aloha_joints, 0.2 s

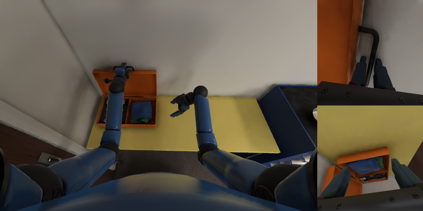R joints 1 16 86 36 -98 -81, 546 -94 150, 4 58 -81, -100 7 0, 91. L joints 0 18 88 1 -27 -91, 761 217 315, 98 0 -19, 19 0 98, 20. Torso joints 774. Base. Head 0 57. Camera 100 0 887, 54 0 -84, 0 -100 0
[0.004, 0.313, 1.541, 0.012, -0.472, -1.584, 0.21, 0.018, 0.287, 1.498, 0.626, -1.713, -1.405, 0.97, 0.774, 0.000, 0.000, 0.000, 0.000, 1.001]

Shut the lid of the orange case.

[0.004, 0.314, 1.541, 0.013, -0.474, -1.585, 0.19, 0.018, 0.287, 1.498, 0.626, -1.713, -1.405, 0.97, 0.774, 0.000, 0.000, 0.000, -0.001, 1.001]
